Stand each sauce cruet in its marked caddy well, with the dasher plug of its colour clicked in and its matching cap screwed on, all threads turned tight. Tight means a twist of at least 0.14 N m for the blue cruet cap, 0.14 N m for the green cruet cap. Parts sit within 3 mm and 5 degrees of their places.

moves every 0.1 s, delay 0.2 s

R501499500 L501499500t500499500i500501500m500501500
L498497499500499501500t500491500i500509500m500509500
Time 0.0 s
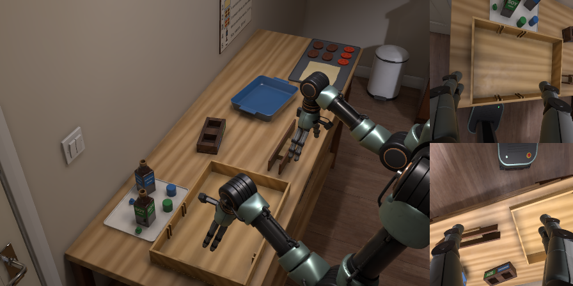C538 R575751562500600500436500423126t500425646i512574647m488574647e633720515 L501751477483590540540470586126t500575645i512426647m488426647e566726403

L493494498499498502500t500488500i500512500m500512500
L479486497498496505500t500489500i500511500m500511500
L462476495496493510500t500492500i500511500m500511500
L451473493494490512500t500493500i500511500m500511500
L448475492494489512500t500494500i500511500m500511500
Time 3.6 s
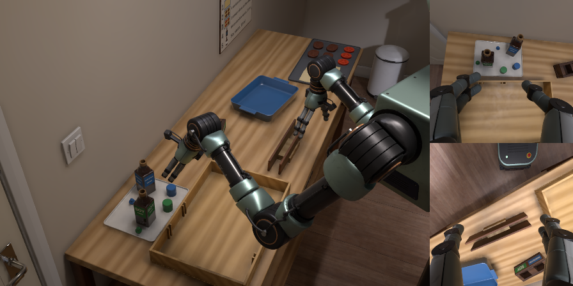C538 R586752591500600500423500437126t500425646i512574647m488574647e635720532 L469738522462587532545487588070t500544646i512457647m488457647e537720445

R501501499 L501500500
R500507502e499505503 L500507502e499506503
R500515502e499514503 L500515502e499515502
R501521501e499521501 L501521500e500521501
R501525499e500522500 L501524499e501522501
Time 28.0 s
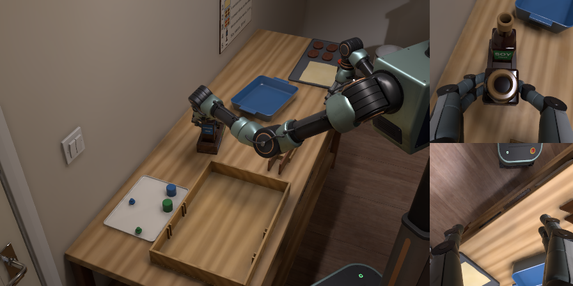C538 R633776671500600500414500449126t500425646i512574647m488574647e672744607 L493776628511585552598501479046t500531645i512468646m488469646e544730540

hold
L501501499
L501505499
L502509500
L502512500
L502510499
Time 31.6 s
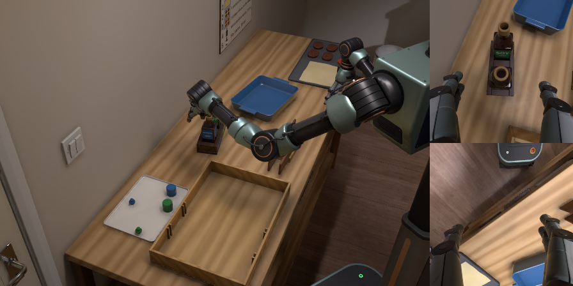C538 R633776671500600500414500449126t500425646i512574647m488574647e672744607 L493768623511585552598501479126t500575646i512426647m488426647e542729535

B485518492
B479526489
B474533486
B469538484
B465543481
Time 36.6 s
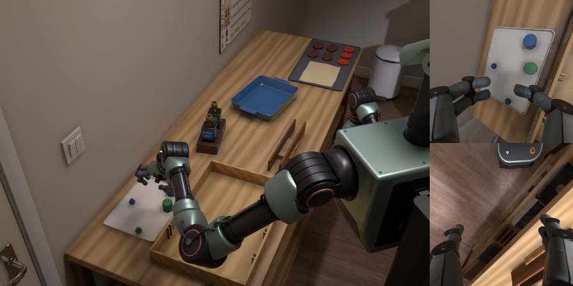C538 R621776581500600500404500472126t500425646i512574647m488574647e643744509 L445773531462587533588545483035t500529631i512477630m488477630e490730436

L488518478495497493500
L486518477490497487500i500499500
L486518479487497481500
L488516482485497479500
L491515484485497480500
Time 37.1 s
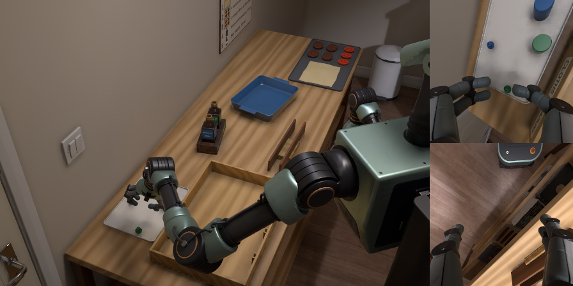C538 R621776581500600500404500472126t500425646i512574647m488574647e643744509 L438783520473594521594530484032t500525629i512476630m488476630e488727438

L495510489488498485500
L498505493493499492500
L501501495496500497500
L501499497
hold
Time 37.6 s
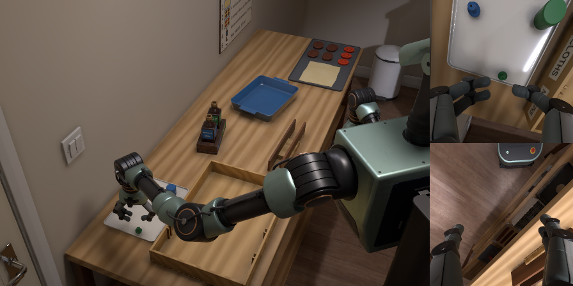C538 R621776581500600500404500472126t500425646i512574647m488574647e643744509 L434790514500600501599500484032t500525629i512476630m488476630e488725454

hold
hold
L504499504502500503500
L508498509504500505500
L514498519
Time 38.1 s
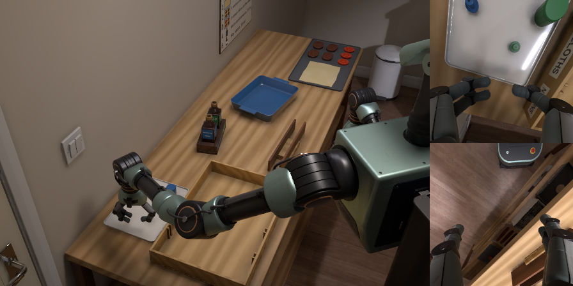C538 R621776581500600500404500472126t500425646i512574647m488574647e643744509 L434790514499600500599501484032t500525629i512476630m488476630e488725454

L517498527
L514499525499500498500
L509499516497500496500
L505499507
L503498501499500499500
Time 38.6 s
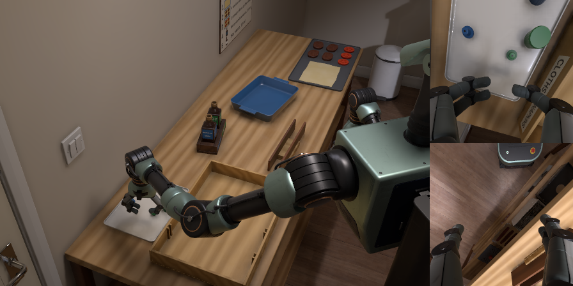C538 R621776581500600500404500472126t500425646i512574647m488574647e643744509 L440790525498600502599503484032t500525629i512476630m488476630e492727463

hold
hold
hold
hold
L503499502502502502500
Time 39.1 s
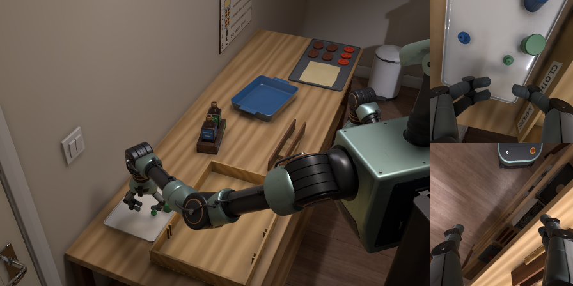C538 R621776581500600500404500472126t500425646i512574647m488574647e643744509 L441790526500600500599500484032t500525629i512476630m488476630e492726464

L505499506503505504500
L509498512502510503500
L512498517500514501500
L510499516498512498500
L507499510497508497500
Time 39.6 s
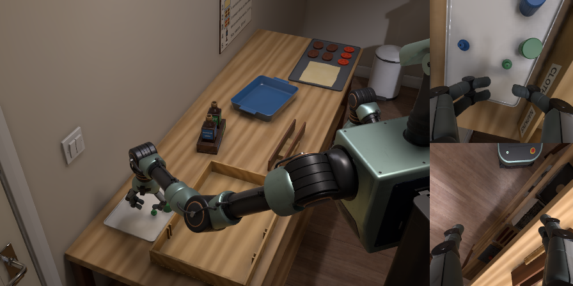C538 R621776581500600500404500472126t500425646i512574647m488574647e643744509 L444790531497600503596504471032t500525629i512476630m488476630e495728466

L504498504498504498500
L502498500
hold
hold
hold
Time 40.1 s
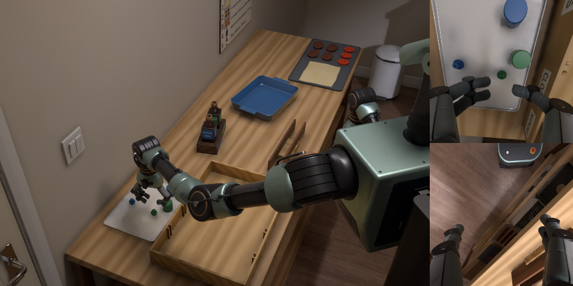C538 R621776581500600500404500472126t500425646i512574647m488574647e643744509 L446790534500600500593500464032t500525629i512476630m488476630e496726471

hold
L502502500
L501506499
L501514499
L501520499
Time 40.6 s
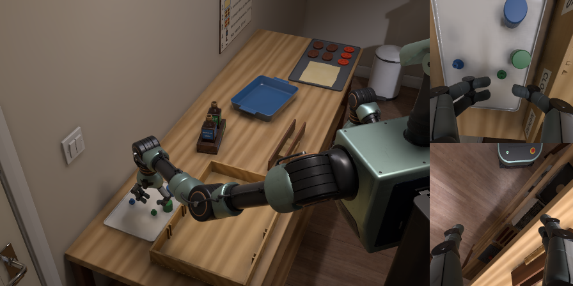C538 R621776581500600500404500472126t500425646i512574647m488574647e643744509 L446791534500600500593500464032t500525629i512476630m488476630e496726472

L502522499
L502520499
L502513499
L501507499
hold
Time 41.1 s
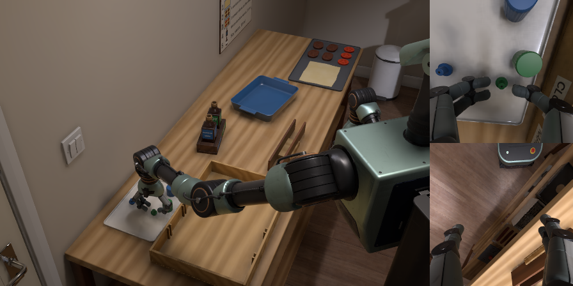C538 R621776581500600500404500472126t500425646i512574647m488574647e643744509 L446802534500600500593500464032t500525629i512476631m488476630e498725476

hold
hold
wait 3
L501498498
hold
hold
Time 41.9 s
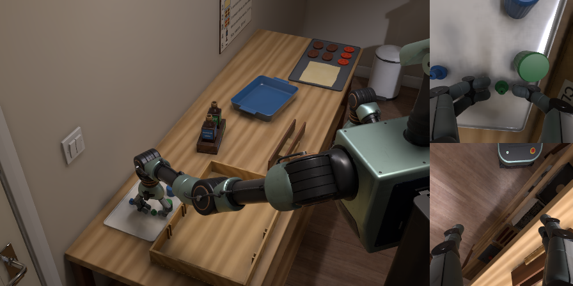C538 R621776581500600500404500472126t500425646i512574647m488574647e643744509 L446803534500600500593500464032t500525629i512476631m488476630e498725476

L502498499
Lt500496500i500504500m500504500
Lt500495500i500505500m500505500
Li500505500
L502498499t500497500i500505500m500505500
Li500505500m500505500
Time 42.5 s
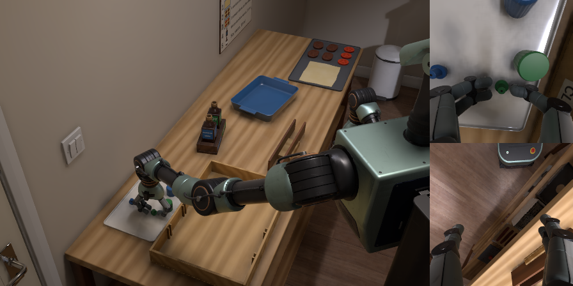C538 R621776581500600500404500472126t500425646i512574647m488574647e643744509 L446803534500600500593500464024t500521629i512480630m488480630e498725476

Lt500498500i500505500m500505500
Lt500497500i500505500m500505500
Lt500497500i500505500m500505500
Lt500496500i500505500m500505500
Lt500500499i500501500m500501500
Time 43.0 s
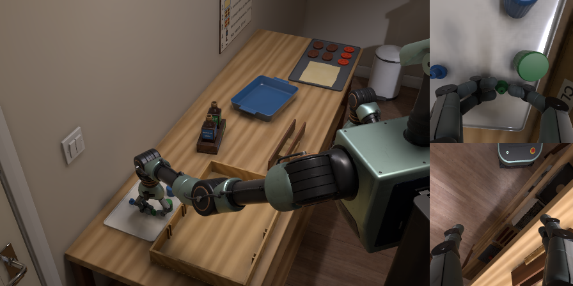C538 R621776581500600500404500472126t500425646i512574647m488574647e643744509 L446803534500600500593500464014t500518630i512487631m488486631e498725476

Lt500498498i500502498m500502498
Lt500496497i500503497m500503497
Lt500495497
Lt500494497i500504498m500504498
hold
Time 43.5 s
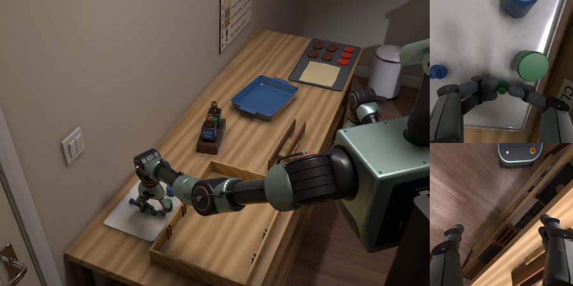C538 R621776581500600500404500472126t500425646i512574647m488574647e643744509 L446803534500600500593500464014t500518629i512487630m488487630e498725476

hold
Li500505498
hold
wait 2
L502494499
L501489499
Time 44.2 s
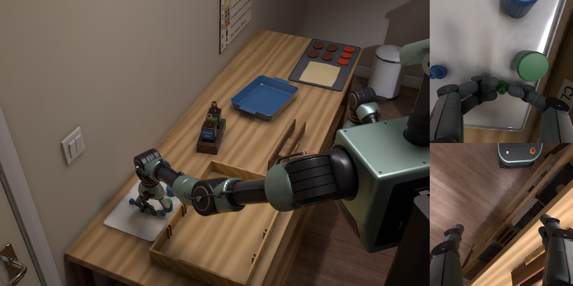C538 R621776581500600500404500472126t500425646i512574647m488574647e643744509 L446803534500600500593500464014t500518629i512487631m488487630e498725476

L500479498503500503500
L500470497505500505500
L501466496507500507500
L499463495509499510500
L498461494511498513500
